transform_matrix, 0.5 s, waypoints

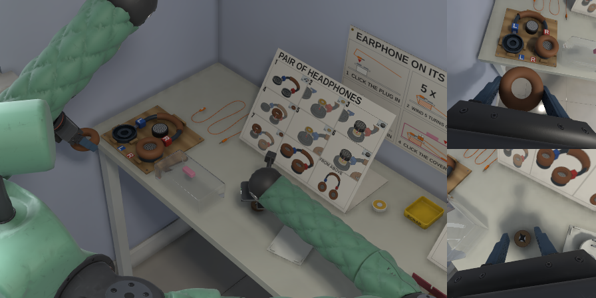R 736 -90 50, 48 38 -79, 62 -79 0, 52. L 575 396 112, 55 -14 -82, -24 -97 0, 79. Camera -327 -737 1324, 60 44 -67, 59 -81 1
right matrix: 0.624 0.616 0.482 0.736 0.486 -0.788 0.378 -0.090 0.612 -0.002 -0.791 0.050; gripper: 0.052
left matrix: 0.797 -0.240 0.555 0.575 -0.196 -0.971 -0.139 0.396 0.572 0.002 -0.821 0.112; gripper: 0.079

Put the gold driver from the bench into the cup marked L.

right matrix: 0.619 0.629 0.470 0.787 0.499 -0.777 0.384 -0.211 0.607 -0.003 -0.795 0.133
left matrix: 0.797 -0.240 0.555 0.575 -0.196 -0.971 -0.138 0.396 0.572 0.001 -0.820 0.113; gripper: 0.070
